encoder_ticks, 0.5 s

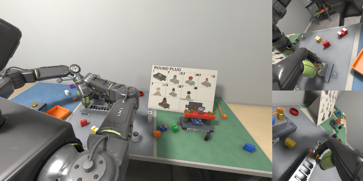R joints 85 -10 -93 63 61 -113 134, 517 43 945, 0 1 -100, 42 -91 -1, 1, tips 5 38 122, 23 48 123, 5 59 125, -10 41 57, -22 42 51. L joints 85 48 -91 81 124 -81 -88, 472 212 946, 1 -1 -100, 43 90 0, 0, tips 25 -40 122, 24 -60 127, 5 -50 123, -10 -42 57, -22 -42 52. Torso joints 433. Base. Camera -27 -326 1463, 79 31 -52, 37 -93 2
3018,1939,992,2767,2739,767,3574,1,5,38,122,23,48,123,5,59,125,-10,41,57,-22,42,51,3014,2592,1017,2967,3463,1129,1051,0,25,-40,122,24,-60,127,5,-50,123,-10,-42,57,-22,-42,52,433,0,0,2048

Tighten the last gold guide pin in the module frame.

3011,1916,1003,2714,2751,736,3615,0,18,56,116,22,46,122,5,46,119,-10,42,56,-21,41,51,3017,2570,1019,2944,3460,1073,990,0,17,-51,118,22,-44,121,6,-50,122,-10,-43,56,-21,-42,51,433,0,0,2048
